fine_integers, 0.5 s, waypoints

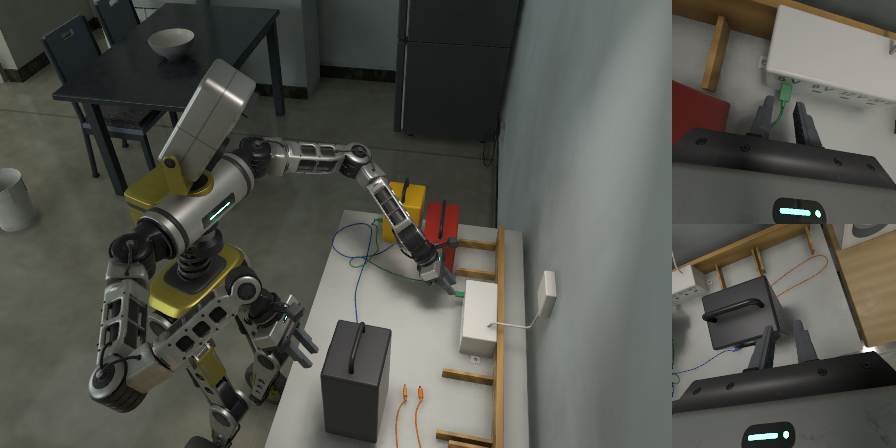R 486 -198 341, 56 12 -82, 20 -98 -1, 26. L 604 355 75, 56 18 -81, 30 -96 0, 28. Base. Camera 890 -724 1274, -39 64 -66, 86 50 -3
48625,-19780,34107,-29238,-2862,-9176,2574,60414,35495,7462,-28675,-4332,-9372,2774,0,0,0

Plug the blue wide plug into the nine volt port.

49159,-12994,33254,-29059,-6495,-9669,2574,59263,34286,12350,-28878,-4574,-9199,2774,26,7,-3
